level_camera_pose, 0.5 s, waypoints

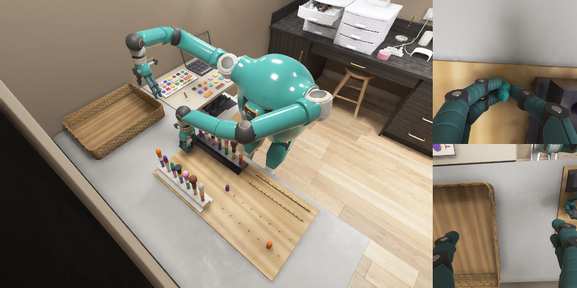R -348 690 942, 0 100 0, 74 0 -67, 126, tips 0 -75 146, 12 74 147, -12 74 147. L -159 928 762, 0 100 0, 67 0 74, 9, tips 0 15 145, 12 -12 147, -12 -12 147. Base. Camera 955, -2 76 64, 100 2 0
R413672485500600500574500433126t500500500i500500500m500500500 L460732440500600500567500574009t500500500i500500500m500500500 B500500500

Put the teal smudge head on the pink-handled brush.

L462715440501600500568499574000t500476487i500519491m500517491
